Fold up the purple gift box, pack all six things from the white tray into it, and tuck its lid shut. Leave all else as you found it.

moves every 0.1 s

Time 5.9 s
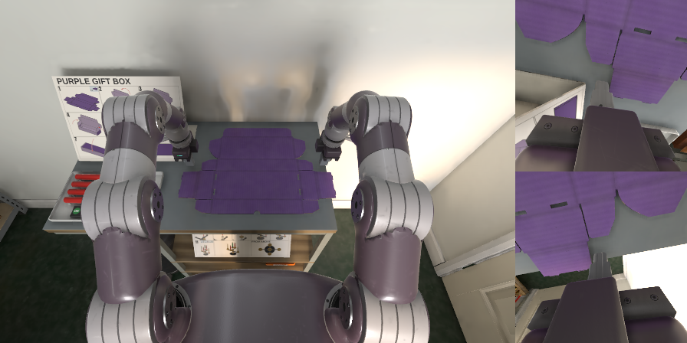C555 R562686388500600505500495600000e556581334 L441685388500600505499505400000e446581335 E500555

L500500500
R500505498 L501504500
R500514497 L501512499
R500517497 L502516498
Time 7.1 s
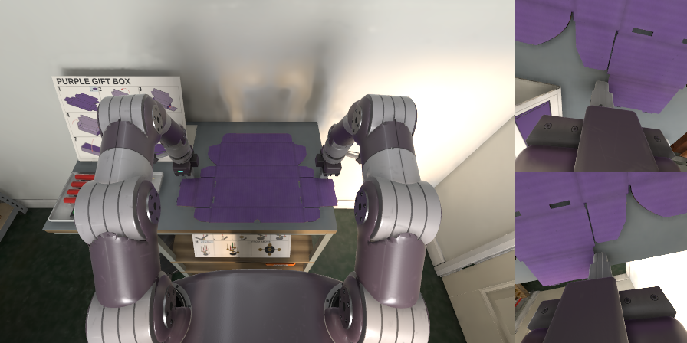C555 R562692377500600507501493600000e556579332 L441692377500600506500506400000e446579332 E500555

R500503475 L500502475
R500503475 L500501475
R501503474 L499501475
R501498479 L499497481
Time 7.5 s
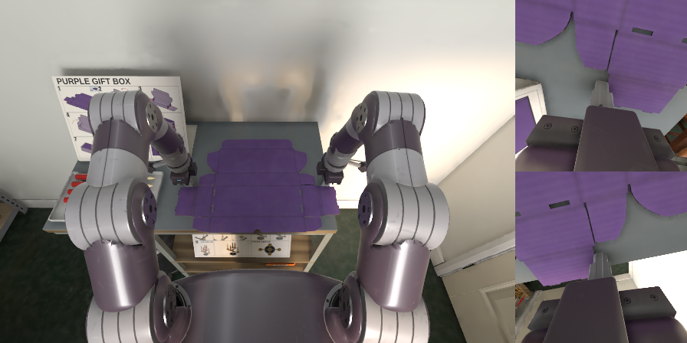C555 R562692368500600506501494600000e557575329 L441692368500600506500506400000e446575330 E500555

R502490489 L499488491
R498484508499501500521 L506482498499496500510
R489485526498504500500 L519484496499488499500
R481491534497507501528 L529489492499483499507
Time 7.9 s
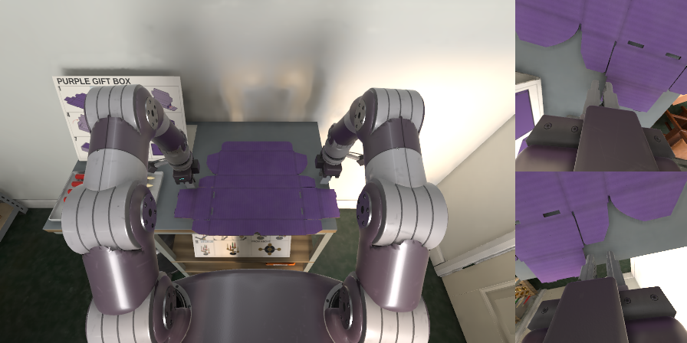C555 R559687375500600504505496600034e555574329 L446686366500600505511505401018e448570328 E500555

R476497534496508501500 L532491490500481500500
R474501531497508501524 L533492488500480500509
R473503528497508501500 L533495486499480499500
R473503528497508501523 L533498485499480499509
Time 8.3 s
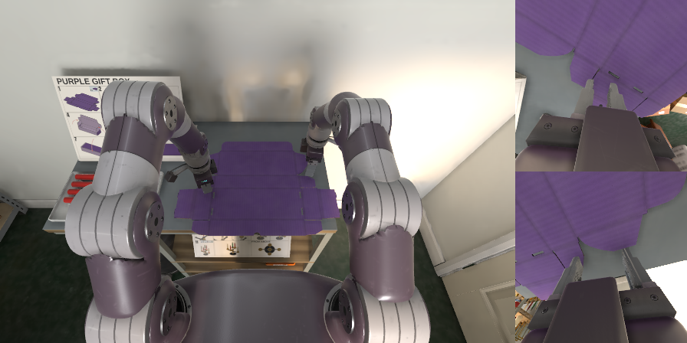C555 R548688388500600497517503598084e549583336 L460683361498600504539505408036e457566324 E500555

R474504528498508501500 L533499486500480499500
R480504521499507500500 L533500486500481499508
R490502510 L532500486499481498500
L531499485499480498509
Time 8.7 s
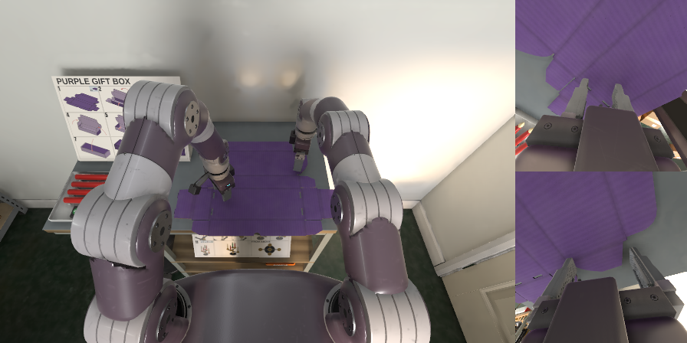C555 R542689395500600496525504597094e544594339 L474683355498600503564504423052e467565321 E500555

L532499485499480499500
R500499498 L532499485499480499509
L532500486500480499500
L532500486500480499508
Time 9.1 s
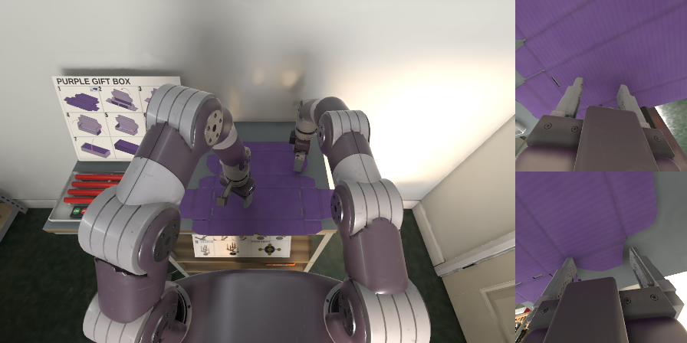C555 R542689395499600496525504597094e544594339 L487683350497600502584504446069e476565319 E500555

L532499486500481499500
L532499486499481499509
L533500486499480498500
L533502486499480498509
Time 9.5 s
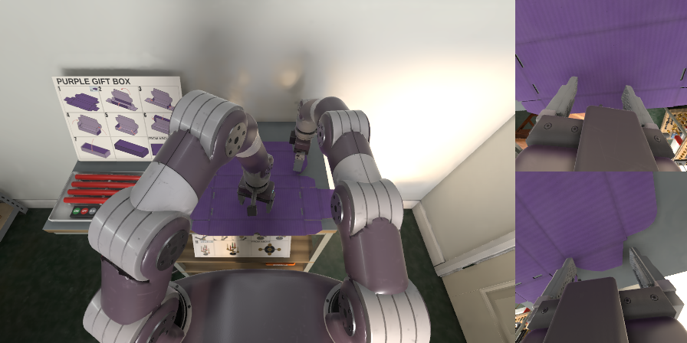C555 R542689395499600496525504597094e544594339 L501683344498600501596503473087e484565315 E500555

L533504488500480499500
L530510490500482499506
L525517492499485499500
L517520494499489499500
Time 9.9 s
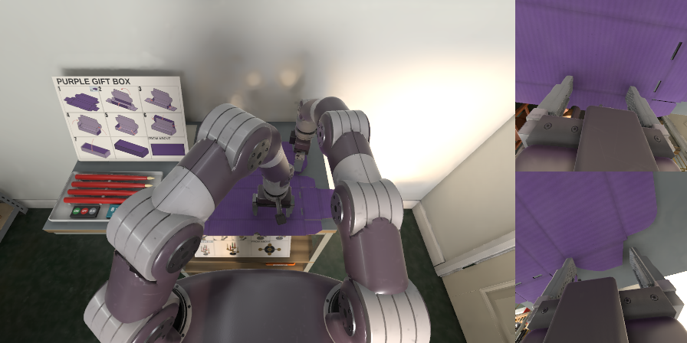C555 R542689396499600496525504597094e544594340 L513689340497600500600503497093e493570313 E500555

L508517497
L501510499
L499508499
hold
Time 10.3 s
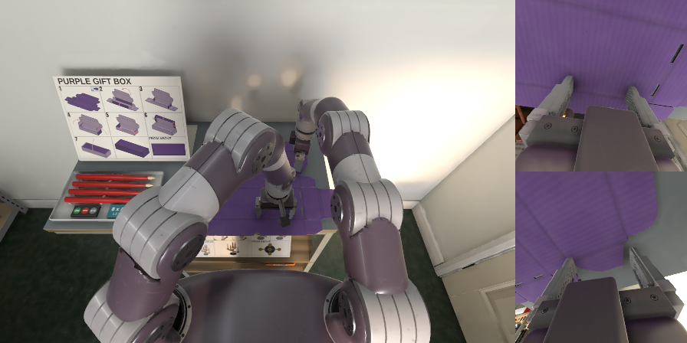C555 R542689396499600496525504597094e545594340 L515691341499600500600501500092e495573315 E500555

L499507499
hold
R500499500
R500500500
R500506500
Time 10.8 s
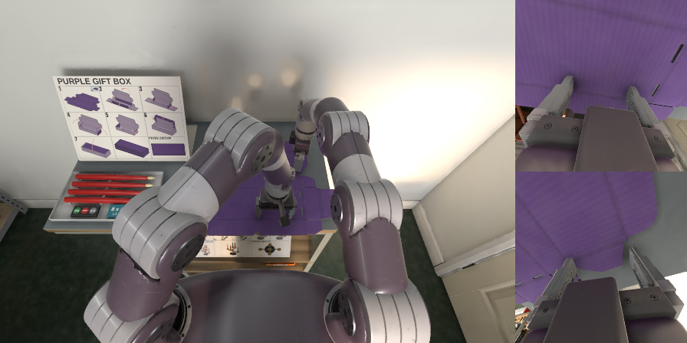C555 R542690396499600496525504597094e544595340 L515691341499600500600501500092e495573315 E500555

R501512499
R500509494
R498502488
R498495488
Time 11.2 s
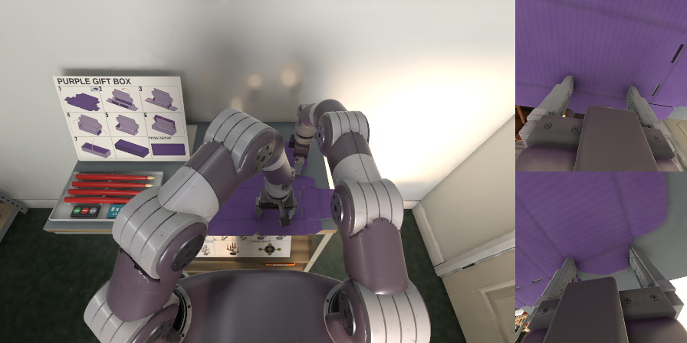C555 R541692394500600497525503597094e544594340 L515691340499600500600501500092e495573315 E500555

R499486493
R499479492498500501500
R499474489
R500468484
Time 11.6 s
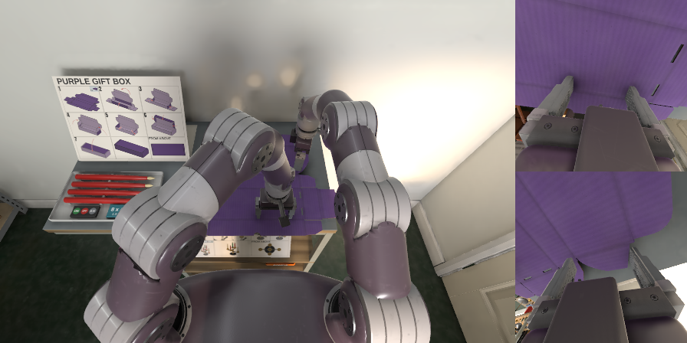C555 R541682392499600498525502597094e544586337 L515691340499600499600501500092e495573314 E500555

R500464479
R500462474
R500467474
R500490491
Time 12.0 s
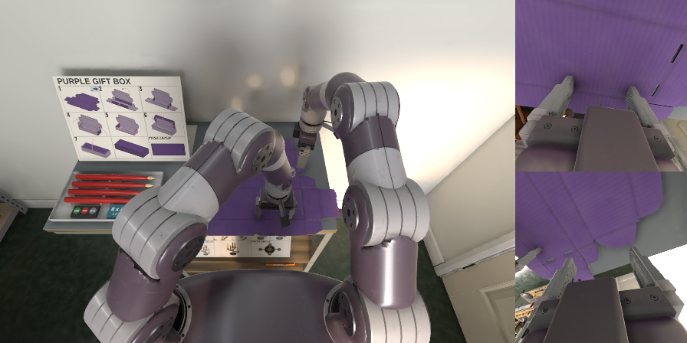C555 R541668384499600497525503597094e545571331 L515691341500600500600500500092e495573315 E500555

R499515515
R500531524
R500535523
R500536519
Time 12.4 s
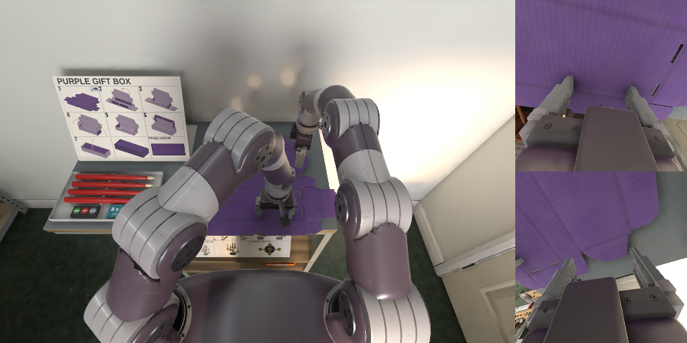C555 R541681393499600495525505597094e544584337 L515691340500600500600500500092e495573315 E500555

R500535515
R500522509
R500507503
R500500500
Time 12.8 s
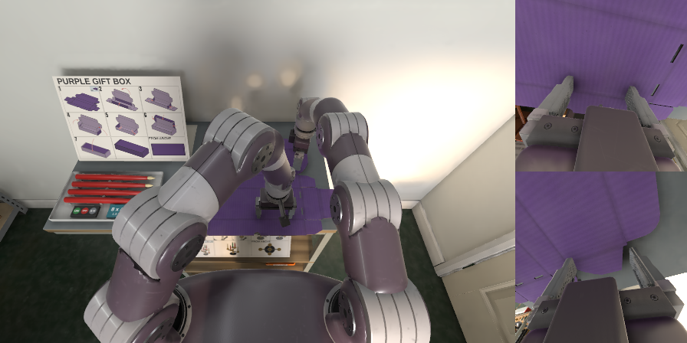C555 R541689397499600495525505597094e544596340 L515691340499600500600501500092e495573315 E500555

hold
R500501500
R501506497
R501511494
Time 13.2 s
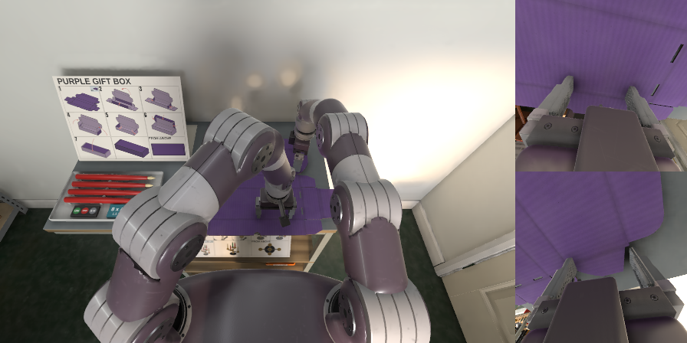C555 R541691396499600496525505597094e544596340 L515691340499600500600501500092e495573315 E500555

R500508491
R500500489
R500485487
R501469485
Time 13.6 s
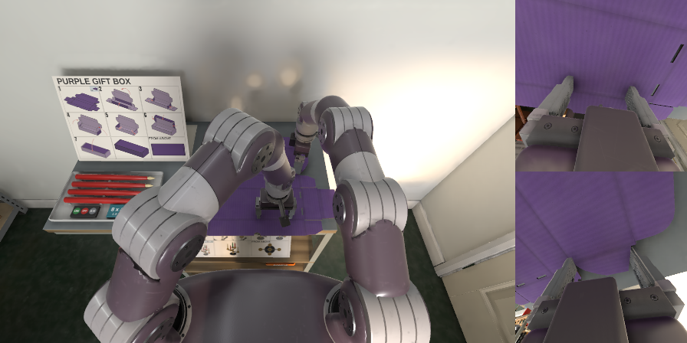C555 R541687393499600498525502597094e544591338 L515691340499600499600501500092e495573314 E500555

R502458476498496500500
R504453468498492500486
R506457458499487500500
R507467450500483502471
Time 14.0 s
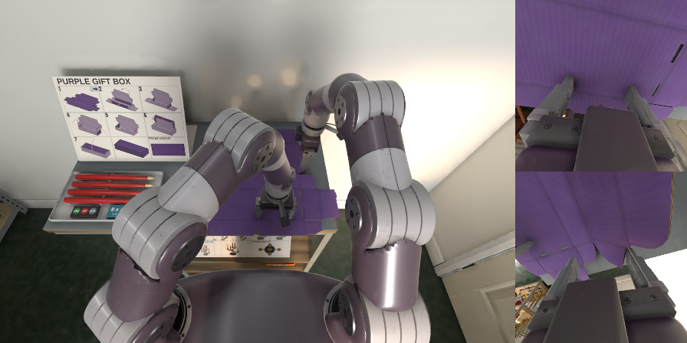C555 R543668381498600501511499599068e545569329 L515691340499600500600501500092e495573314 E500555

R505479453500486512500
R503491463499492522471
R501506485499497527500
R499515504499499526500
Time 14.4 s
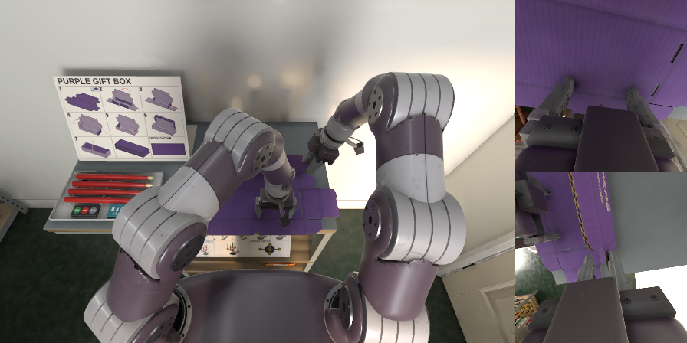C555 R543666370468595501501499600026e554561321 L515691341499600500600501500092e495573315 E500555

R499513508499499517500
R499505503500499507500
hold
hold
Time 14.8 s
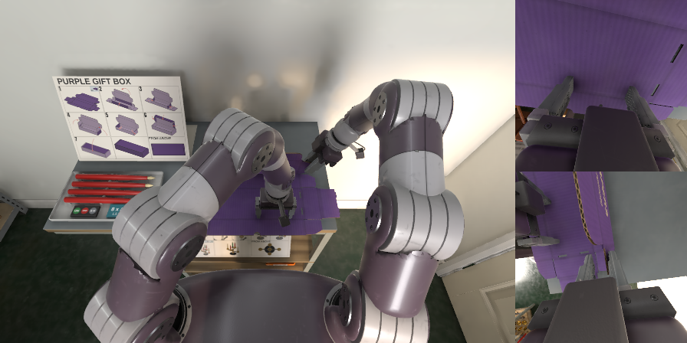C555 R543669372458591501500499600026e559566325 L515691341499600500600501500092e494573315 E500555

hold
R499511509
R499522517
R499529517
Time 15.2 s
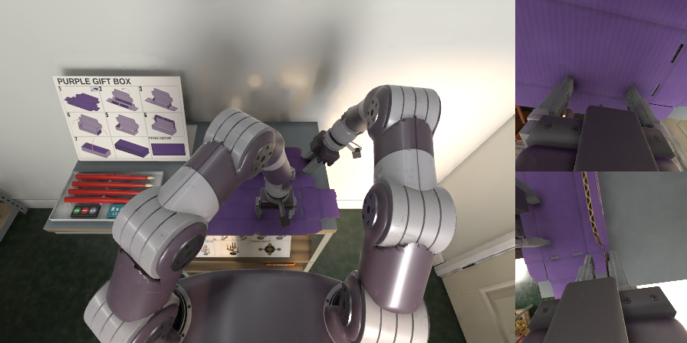C555 R543674376458591500500500600026e559571328 L515691341499600500600501500092e495573315 E500555

R499528513500500500474
R499518507
hold
R500502499
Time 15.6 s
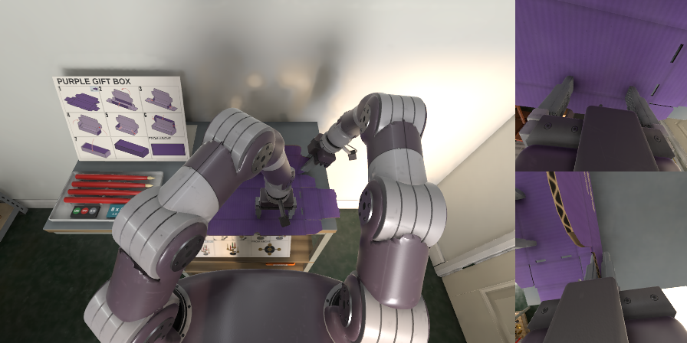C555 R543680379458591501501500600007e559578332 L515691340499600500600501500092e495573315 E500555

R500500497
R500493492
R500485486
R500483480
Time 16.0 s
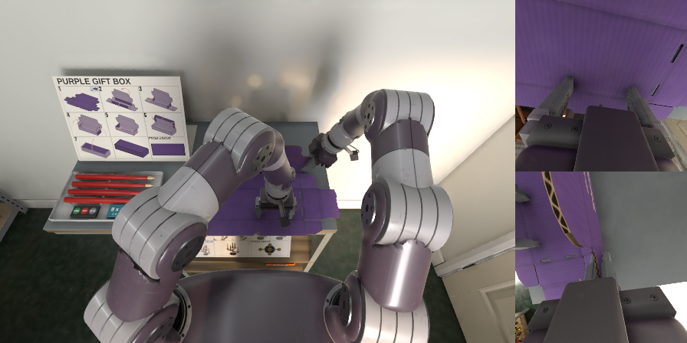C555 R543676376458591503502497600008e559574329 L515691340499600500600501500092e495573314 E500555

R500484476
R500488473
R500493469
R500500467
